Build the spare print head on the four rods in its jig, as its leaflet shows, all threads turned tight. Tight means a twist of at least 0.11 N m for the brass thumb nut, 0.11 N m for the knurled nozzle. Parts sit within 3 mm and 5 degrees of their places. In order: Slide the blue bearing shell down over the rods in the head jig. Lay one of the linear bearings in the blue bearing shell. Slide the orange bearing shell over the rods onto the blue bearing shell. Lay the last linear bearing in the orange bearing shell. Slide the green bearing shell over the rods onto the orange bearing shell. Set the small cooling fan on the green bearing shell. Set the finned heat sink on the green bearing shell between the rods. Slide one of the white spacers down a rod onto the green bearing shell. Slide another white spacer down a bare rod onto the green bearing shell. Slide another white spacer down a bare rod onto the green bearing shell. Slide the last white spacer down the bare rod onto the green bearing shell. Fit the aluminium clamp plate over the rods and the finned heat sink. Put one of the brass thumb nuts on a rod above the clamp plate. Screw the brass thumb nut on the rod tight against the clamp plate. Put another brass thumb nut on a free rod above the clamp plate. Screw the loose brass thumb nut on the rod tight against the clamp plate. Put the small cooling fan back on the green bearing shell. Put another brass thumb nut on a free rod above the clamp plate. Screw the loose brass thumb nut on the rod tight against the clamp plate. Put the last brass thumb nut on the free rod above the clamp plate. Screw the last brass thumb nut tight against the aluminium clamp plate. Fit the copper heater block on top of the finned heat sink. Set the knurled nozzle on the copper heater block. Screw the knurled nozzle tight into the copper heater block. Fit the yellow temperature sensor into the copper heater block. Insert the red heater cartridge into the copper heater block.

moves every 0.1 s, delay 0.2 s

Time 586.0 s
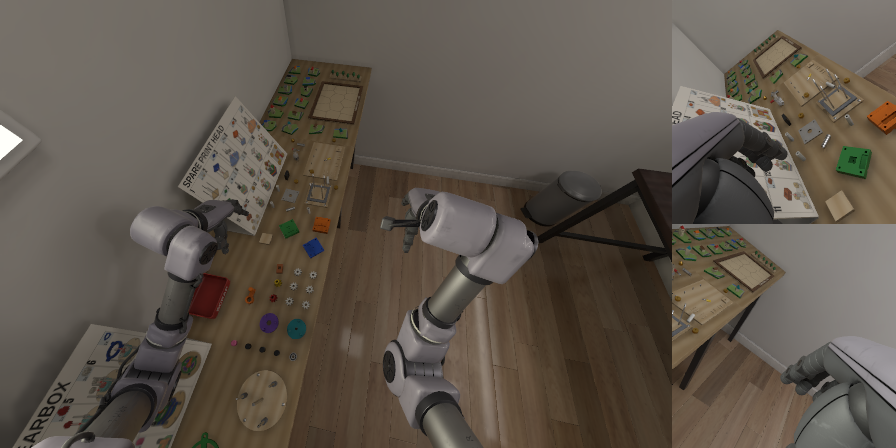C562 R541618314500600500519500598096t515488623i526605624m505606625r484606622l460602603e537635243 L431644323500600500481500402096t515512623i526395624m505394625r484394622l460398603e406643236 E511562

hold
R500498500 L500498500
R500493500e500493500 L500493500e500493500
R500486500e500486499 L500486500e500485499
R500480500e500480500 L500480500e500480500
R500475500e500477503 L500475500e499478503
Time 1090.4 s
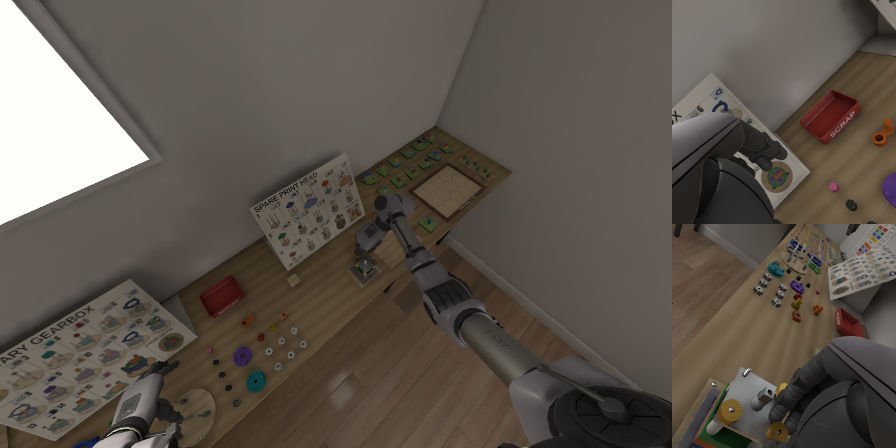C558 R529703343499600500414500449013t515533624i522561626m505560625r489540566l473537559e564641282 L405675241500600500547500412096t515512623i526395624m505394625r484394622l460398603e449651149 E472558

Rm500498498r500500497l500500497
Rt501507498m500497498r500500497
R500500500500513500500t501508498r500500497l500500498
R500500499500537499500m500496499r500500497l500500498
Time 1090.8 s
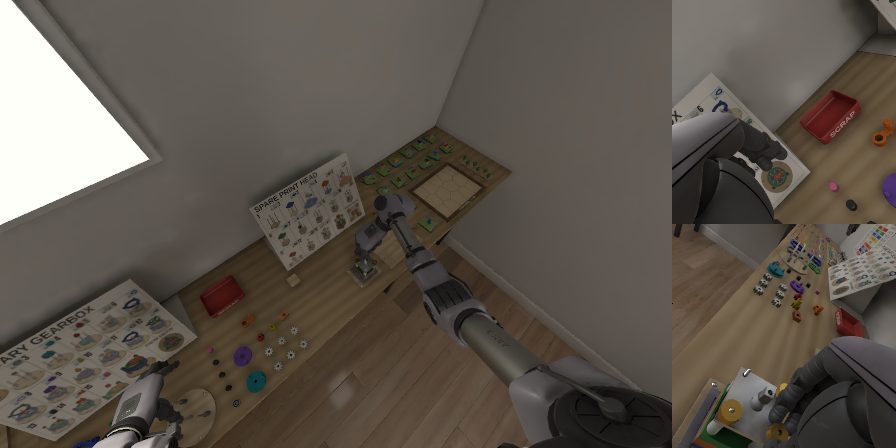C558 R529703343499600500414500449011t515534624i522560625m505559625r489540564l473538558e564641282 L405675241500600500547500412096t515512623i526395624m505394625r484394622l460398603e449651149 E472558

R500499498500554500500i500495499r500500497l500500498
R500499499500559501500t501509497i500494498m500495498r500500497l500500498
R499499500501560501500t502511496m500494497r500501497l500501498
R499499500501562500500l500501498
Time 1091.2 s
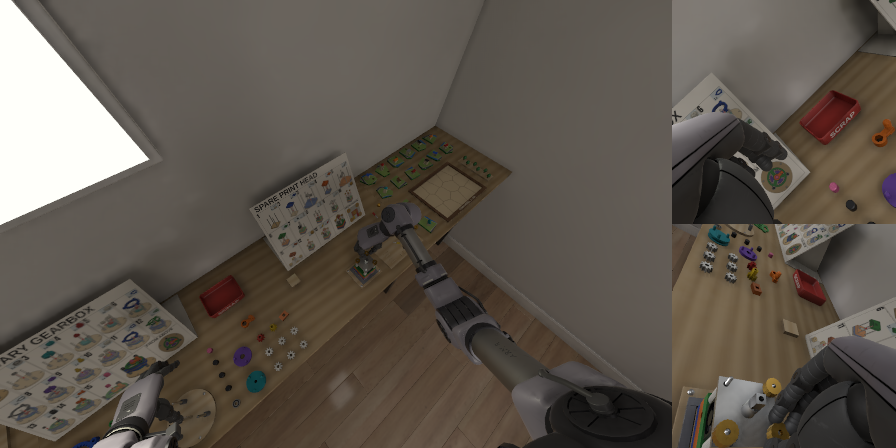C558 R529703343501600500402501482011t515534624i522560625m505560625r489540561l473538555e573648271 L405675241500600500547500412096t515512623i526395624m505394625r484394622l460398603e449651149 E472558

R499500500501560500500r500501498l500501498
R499501500501560500500r500501498
R499500500502548500500
R499500500502522499500i499494498r500501499l500501499
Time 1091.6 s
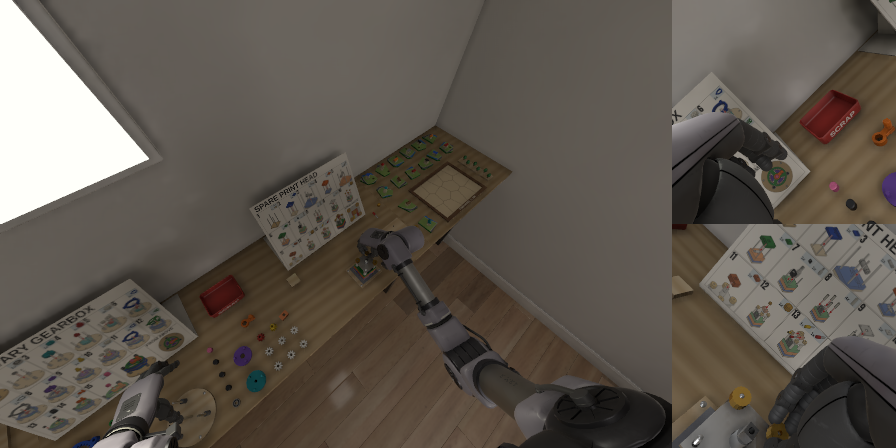C558 R529703343500600499430501572010t515535623i522560625m505559625r488541557l473539552e572655251 L405675241500600500547500412096t515512623i526395624m505394625r484394622l460398603e449651149 E472558

R500500501501507499500
R500500500500501499500
hold
hold
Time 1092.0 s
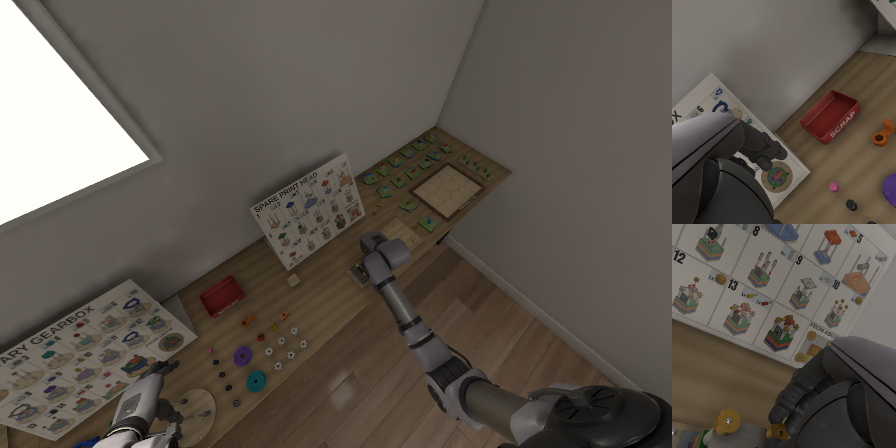C558 R529703343500600501467499595010t515535623i522560625m505559625r488543555l472540551e563657243 L405675241500600500547500412096t515512623i526395624m505394625r484394622l460398603e449651149 E472558

R501500500500494500500t501509498i500495499m500496499
R501500500500486500500t500503499i500498499m500498499
R501499501500469500500t500499500i500501500m500501500
R501498501499452500500
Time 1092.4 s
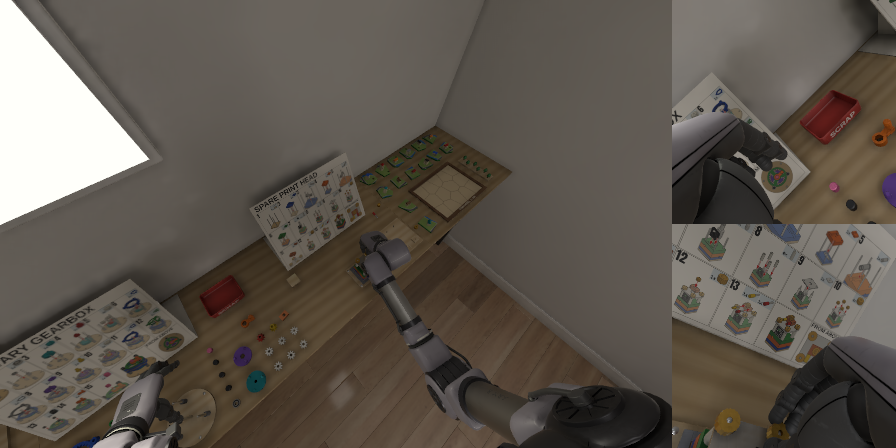C558 R529703343500600501464500593010t515534624i522560625m505559625r488543555l472540551e564657244 L405675241500600500547500412096t515512623i526395624m505394625r484394622l460398603e449651149 E472558

R501498501499444500500i500501500m500501500
R500498501500443501500t500499500m500501500
R500498500499443501500t500498500i500502500m500503500
R500498501499443501500t500498500
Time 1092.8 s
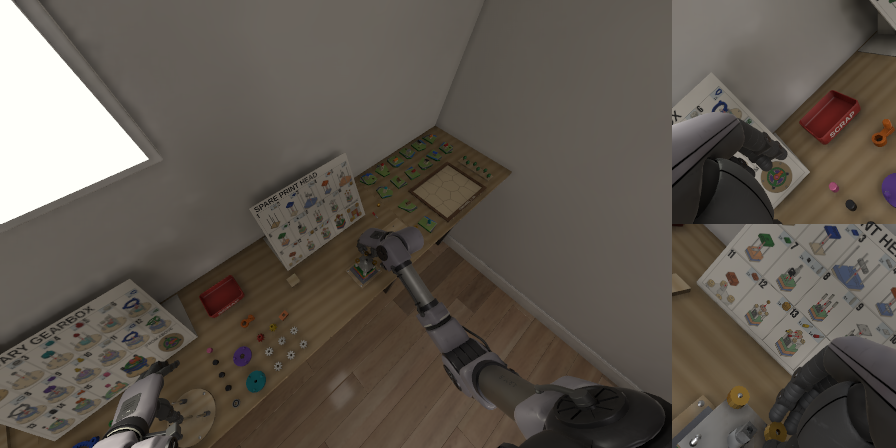C558 R529703343501600500417501556013t515533624i522562625m505560625r488543555l472540551e575654254 L405675241500600500547500412096t515512623i526395624m505394625r484394622l460398603e449651149 E472558

R500500502499443501500
R500502501499446501500t500499500i500501500m500502500r500498504l500499503
R500501500499465501500t500499500i500501500r500497506l501498505
Rt500498500r500498508l501498505
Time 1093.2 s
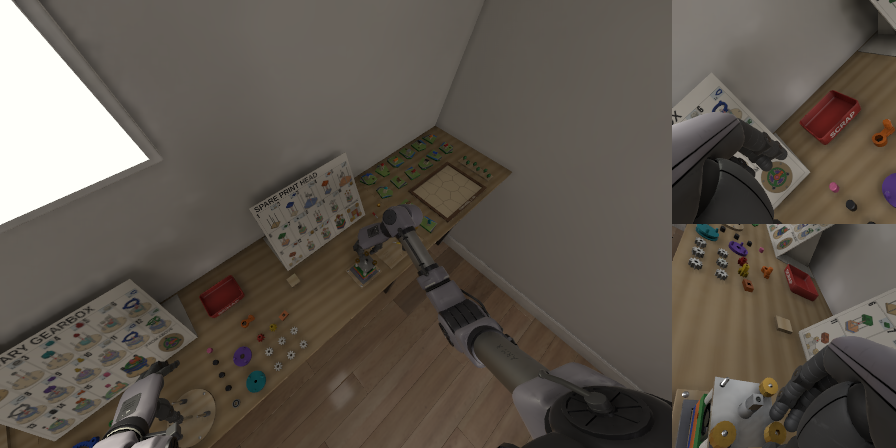C558 R529703344500600501403501477018t515531624i522564625m505563625r488543555l472540551e571646274 L405675241500600500547500412096t515512623i526395624m505394625r484394622l460398603e449651149 E472558

Rl500499505
Rr500500504
Rl500500503
hold
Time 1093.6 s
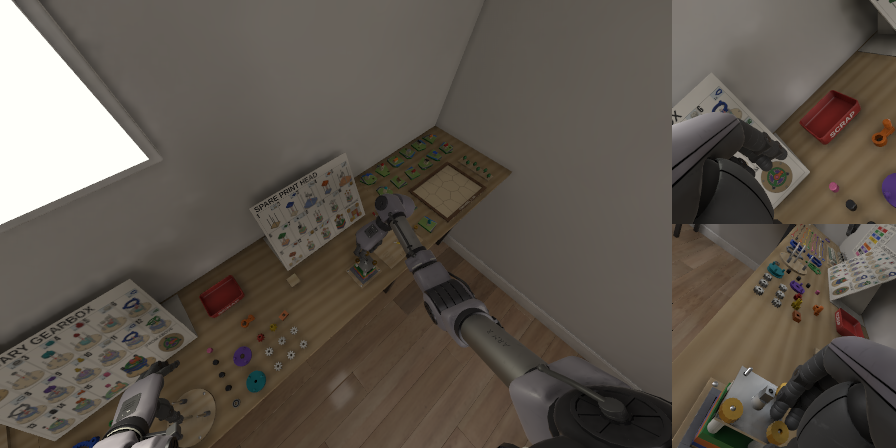C558 R529703343499600500414499449021t515529624i522565625m505565625r489540564l473537557e564641282 L405675241500600500547500412096t515512623i526395624m505394625r484394622l460398603e449651149 E472558

Rt500502501i500497500m500497501r500500501
Rt500503501i500495500m500496501
Rt500504500i500495500m500495500
Rt500505500i500495500m500494500
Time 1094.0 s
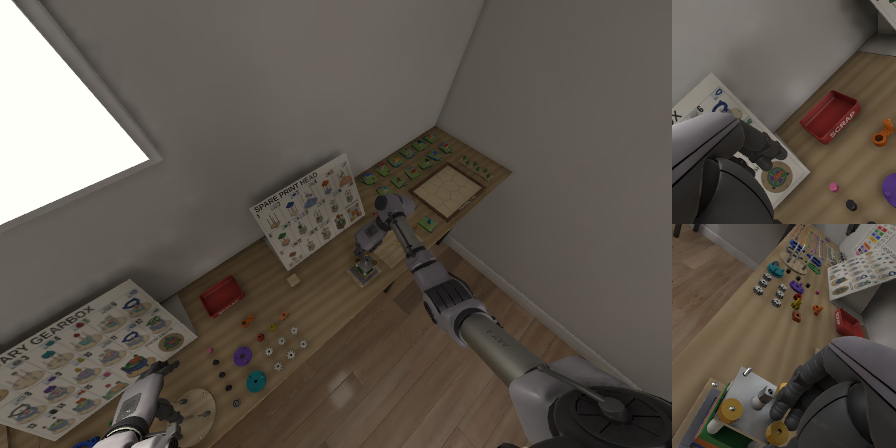C558 R529703343499600500414499449019t515530624i522563625m505563626r489540566l473537560e564641282 L405675241500600500547500412096t515512623i526395624m505394625r484394622l460398603e449651149 E472558

Rt500505500i500500499m500494500
R500500500t500501499i500498499m500499499
R500500500t500506498i500495499m500498498r500500499l500500499
Rt501510497i499493499m500496497r500500497l500500497
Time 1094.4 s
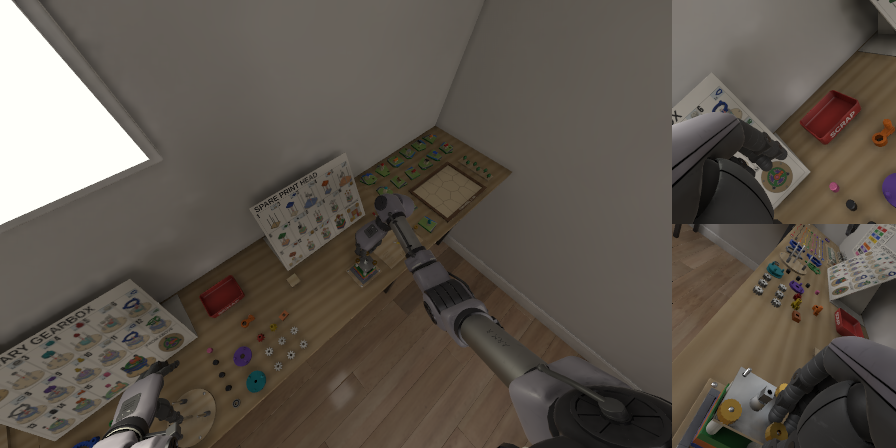C558 R529703343499600500414499449012t515533625i522561625m505558627r489540566l473537560e564641282 L405675241500600500547500412096t515512623i526395624m505394625r484394622l460398603e449651149 E472558

R500500500500513500500
R500499500500536499500m500495498r500500497l500500497
R500499498500554499500t501510497i499493498r500500497
R500499498501560500500t502512497m500494498r500500497l500500498
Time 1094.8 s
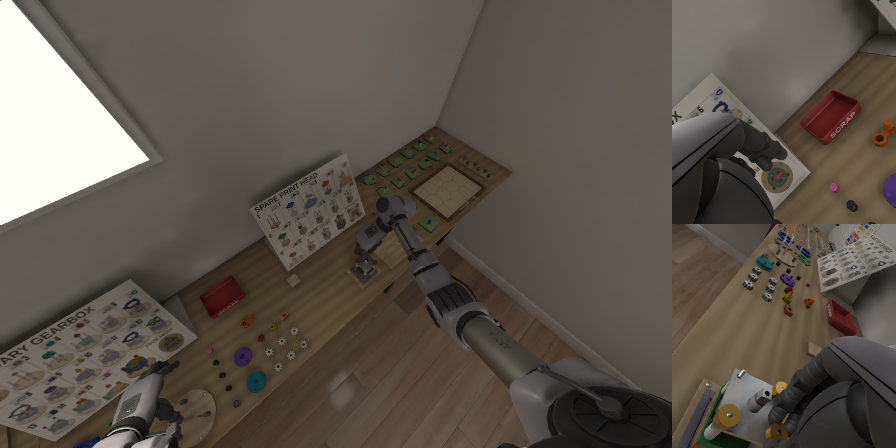C558 R529703344500600500408500462010t515533624i522559626m505558625r489540563l473537557e566642280 L405675241500600500547500412096t515512623i526395624m505394625r484394622l460398603e449651149 E472558

R500499499501561501500t502513496i499492497r500500497l500500498
R499499500501561501500r500501497l500501498
R499500501501561500500m500493497r500501497l500501498
R500501500501560500500l500501498
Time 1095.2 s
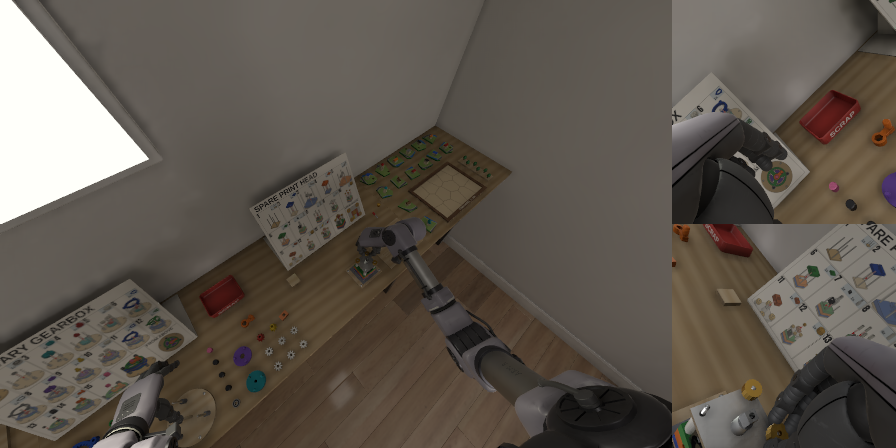C558 R529703343501600500411501546010t515534624i521559626m505558625r489540559l473537554e576652260 L405675241500600500547500412096t515512623i526395624m505394625r484394622l460398603e449651149 E472558

R500500500502548500500
R499500499502525500500m500494497r500501499l500501499
R500500500
R500500500500501499500
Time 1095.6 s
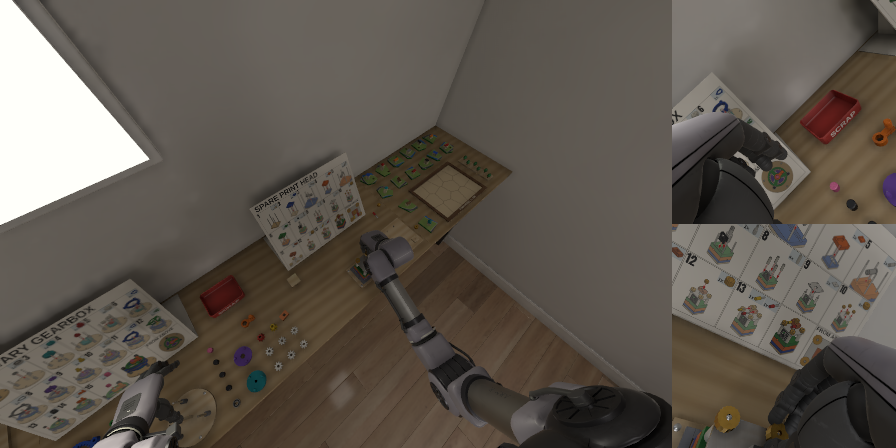C558 R529703343500600500465500594010t515534624i521559625m505558625r488541557l473539552e565657244 L405675241500600500547500412096t515512623i526395624m505394625r484394622l460398603e449651149 E472558

R500500500r500501499l500501499
hold
R500500500500497500500t501507498i500496499m500497499
R500500500500491500500t499500500i500499500m500499500r500499501l500499501
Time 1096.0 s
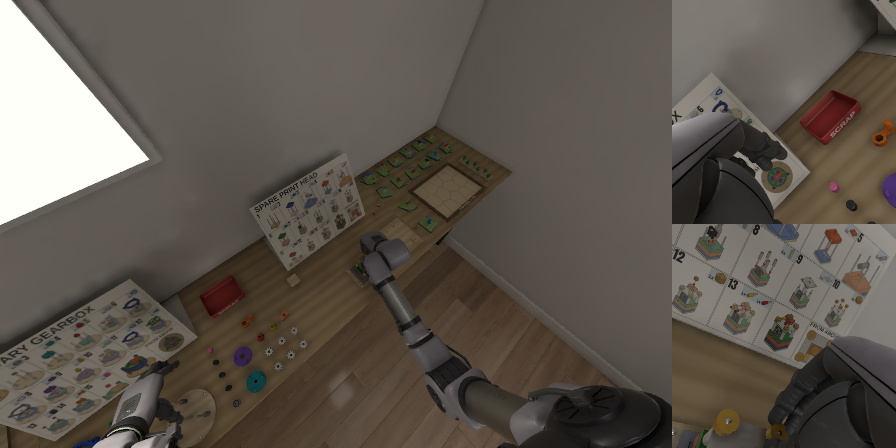C558 R529703343500600500467500594010t515534624i521559625m505558625r488542556l472540551e563657243 L405675241500600500547500412096t515512623i526395624m505394625r484394622l460398603e449651149 E472558

R501499500500478500500t500499500i500501500m500501500
R501498500499460500500
R501498501499447500500t500499500i500501500m500502500
R501498501500443501500
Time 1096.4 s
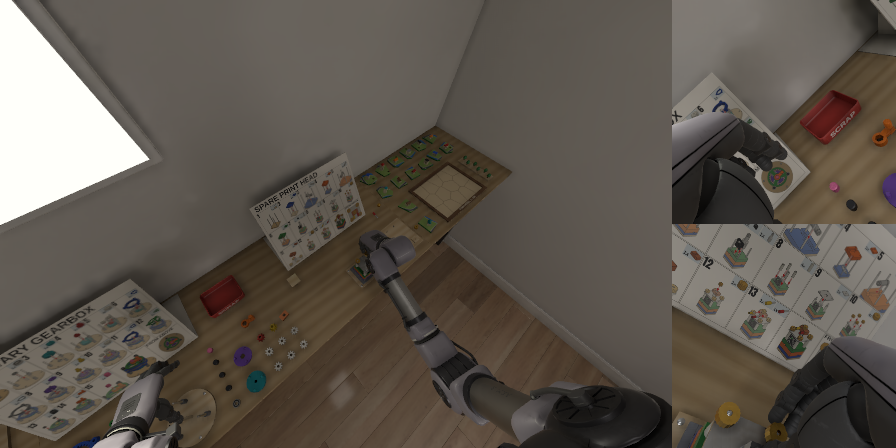C558 R529703343501600500446500584013t514532625i522561626m505559625r488542557l472539552e566657245 L405675240500600500547500412096t515512623i526395624m505394625r484394622l460398603e449651149 E472558

R500498500500443501500t500495500i500504499m500505500
R500498500499444501500t500496500i500504499m500505500r500499504l500499503
R500499501499443501500t500498500r500499505l500499505
R501502502499443501500i500501500r500499506l500499505
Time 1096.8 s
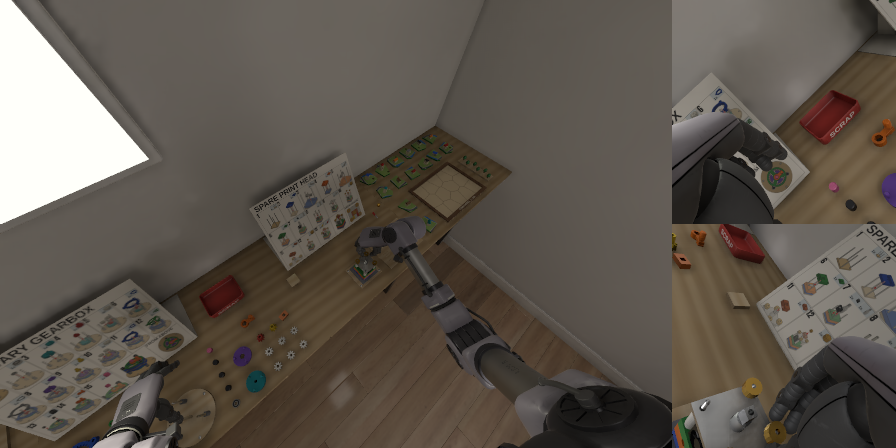C558 R529703343501600501402501518019t515529625i522564625m505562625r488541557l473539552e576651262 L405675240500600500547500412096t515512623i526395624m505394625r484394622l460398603e449651149 E472558

R500502501499455501500r500500505l500499504
R499500500499478500500r500500504
Rl500500502
hold
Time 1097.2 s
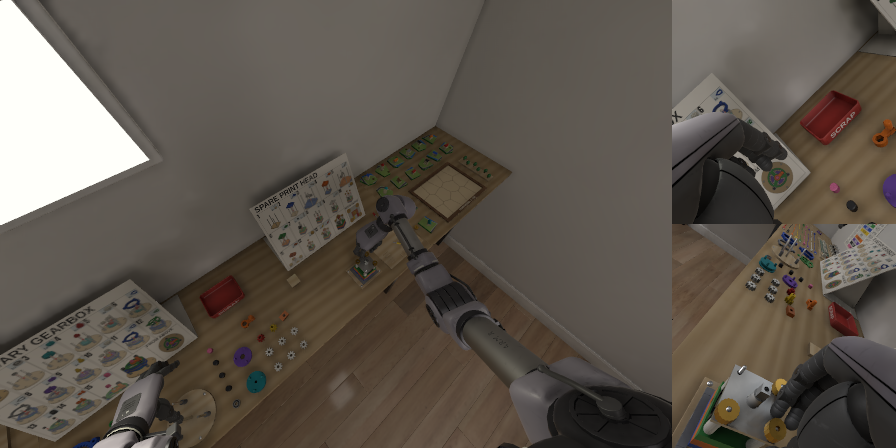C558 R529703344499600501413499450022t514528625i522566625m505565625r489540564l473537558e566642281 L405675241500600500547500412096t515512623i526395624m505394625r484394622l460398603e449651149 E472558

hold
hold
Rt501503500i500499500m500498500
Rt501506500i500496500m500495500
Rt500506500i500496500m500495500
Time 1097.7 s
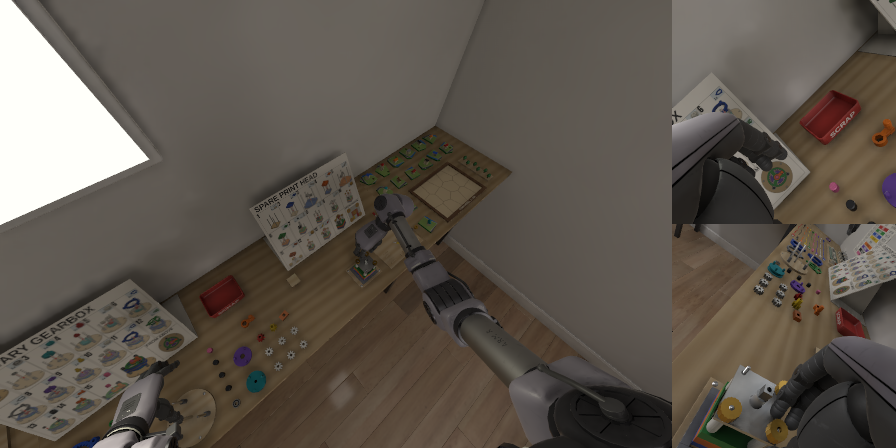C558 R529703343500600500414500448022t514528625i522566625m505565625r489540566l473538559e564641282 L405675241500600500547500412096t515512623i526395624m505394625r484394622l460398603e449651149 E472558

Rt500505500i500495500m500494500
Rt500505500i500501500m500494500
Rt500503499i500499500m500498499
Rt501509497i500496499m500497498r500500499l500500499
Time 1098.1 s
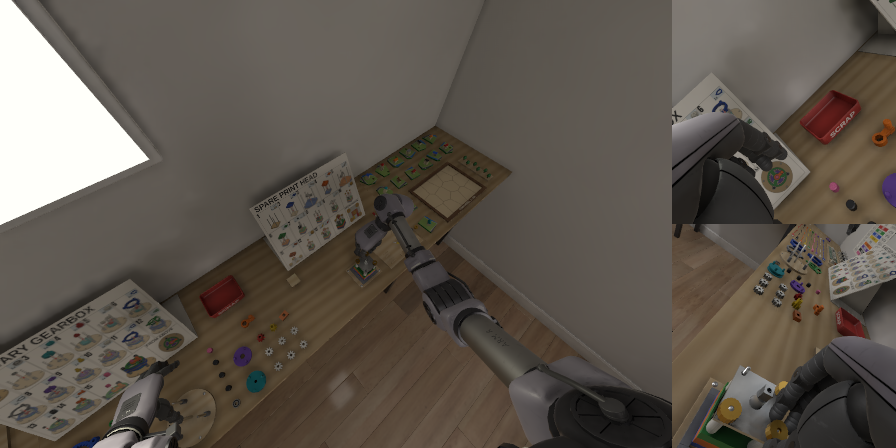C558 R529703343500600500414500449012t515534625i522562625m505560626r489540566l473538560e564641282 L405675241500600500547500412096t515512623i526395624m505394625r484394622l460398603e449651149 E472558

Rt501510496i500495498m500496497r500500497l500500497
R500500500500504500500
R500499499500524500500t501510497i500494499m500494498r500500497l500500498
R500499499500547500500m500495498r500500497l500500498
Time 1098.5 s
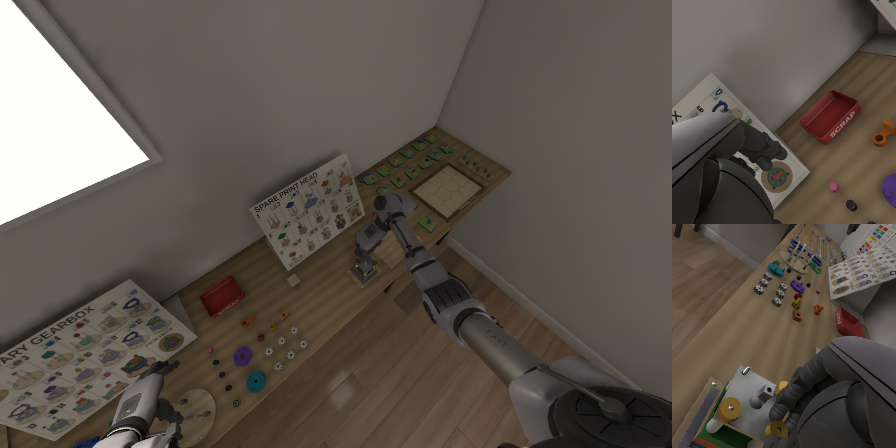C558 R529703344500600500414500449010t515535624i522562625m505559625r489540564l473538557e564641282 L405675241500600500547500412096t515512623i526395624m505394625r484394622l460398603e449651149 E472558

R500499498500559500500t501511497m500495498l500500498
R499499499501560500500t502513496i499494498m500495498r500500497l500500498
R498499499501561501500t502514495i499493497m500494497l500501498
R499499499501561501500r500501497l500501498
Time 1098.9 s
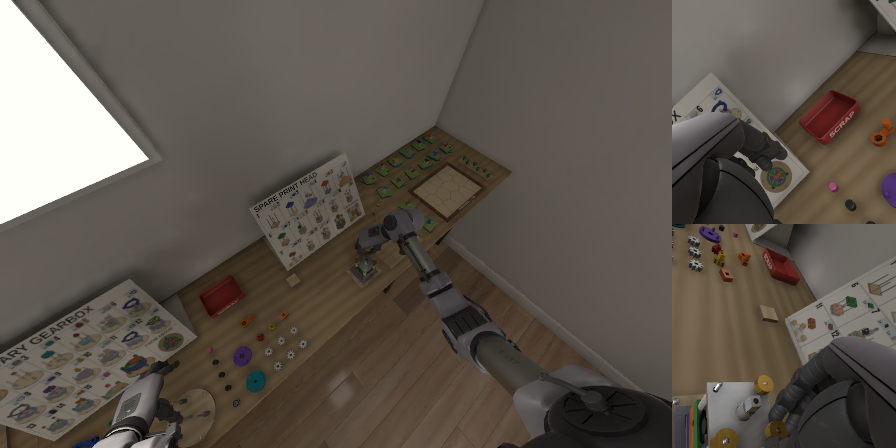C558 R529703343501600500401501514009t514536624i522562626m505558625r489540560l473538555e574648269 L405675241500600500547500412096t515512623i526395624m505394625r484394622l460398603e449651149 E472558

R499500500501561500500l500501498
R499500500501556500500t503514496r500501498l500501498
R498500500502536500500
R499500500502514499500
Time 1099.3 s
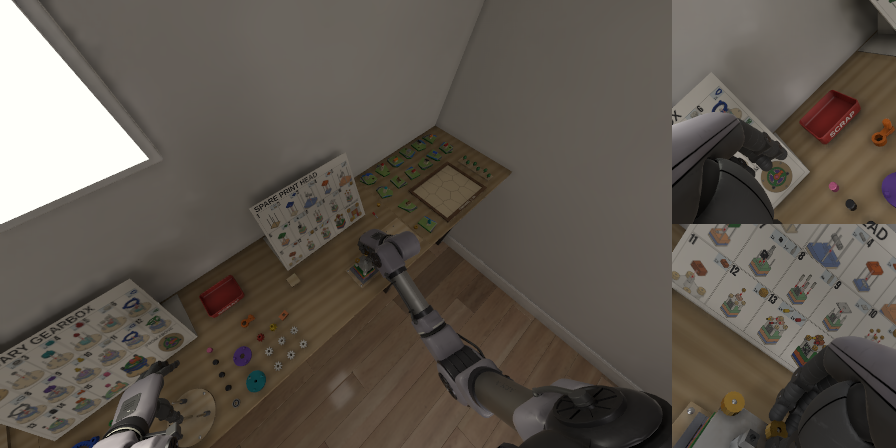C558 R529704343500600499448501585009t514536624i522561625m505558625r488541557l473539552e570656249 L405675241500600500547500412096t515512623i526395624m505394625r484394622l460398603e449651149 E472558

R500500501501503499500r500501499l500501499
hold
R500499500500499500500t502510497i500494499m500496499r500501500
R500499500500494500500t501504499i500498500m500499500r500500501
